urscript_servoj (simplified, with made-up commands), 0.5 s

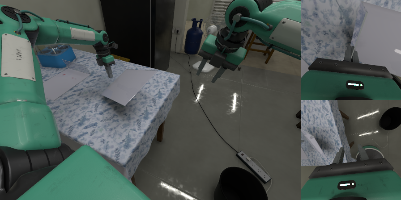R joints 106 4 -85 82 -82 83 -106, 577 152 304, 16 24 -96, 12 -97 -22, 45. L joints -49 118 17 66 132 -71 -26, 562 673 110, -1 -15 -99, -14 -98 15, 2. Torso joints 566. Camera 122 53 574, 59 44 -67, 60 -80 0
right: servoj([1.8443, 0.0680, -1.4752, 1.4310, -1.4369, 1.4450, -1.8524])
right: rq_move(150)
left: servoj([-0.8541, 2.0627, 0.2964, 1.1533, 2.3051, -1.2332, -0.4459])
left: rq_move(250)
set_torso([0.566])

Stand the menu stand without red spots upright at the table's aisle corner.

right: servoj([1.7689, 0.0923, -1.4604, 1.5563, -1.6778, 1.1216, -1.8319])
left: servoj([-0.7684, 2.0162, 0.2536, 1.2455, 2.4389, -1.2464, -0.1217])
left: rq_move(255)
